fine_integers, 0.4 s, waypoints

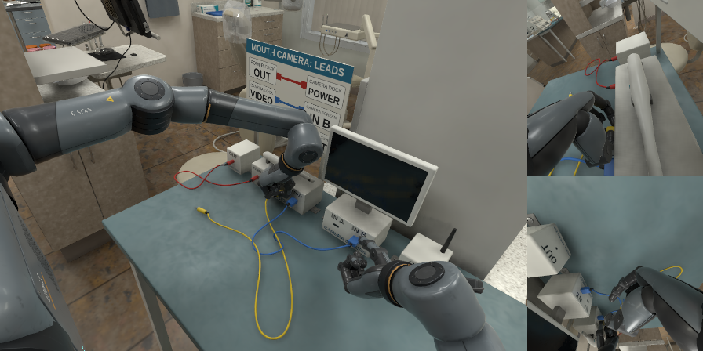R 580 -173 122, 62 77 -11, -31 12 -94, 10, tips 16 28 123, 25 66 125, 6 44 75, -13 40 66. L 658 121 34, 23 -11 -97, 45 -87 21, 0, tips 12 -39 106, 25 -56 109, 6 -45 63, -14 -43 56. Base. Camera 160 -329 586, 56 58 -59, 74 -67 3
57966,-17312,12165,-14825,8093,-2689,1041,1638,2763,12342,2518,6555,12530,560,4352,7475,-1309,3999,6649,65812,12055,3373,28745,7202,2993,0,1176,-3941,10588,2477,-5637,10931,560,-4488,6325,-1354,-4254,5608,0,0,0

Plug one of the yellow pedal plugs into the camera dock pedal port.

58225,-17332,11923,-14838,8229,-2571,975,1687,2854,12349,2487,6621,12513,560,4354,7487,-1315,3998,6660,65515,12107,3348,28862,6685,3011,0,2061,-5503,9636,2372,-3652,9543,560,-4497,6327,-1329,-4143,5690,30,0,-17
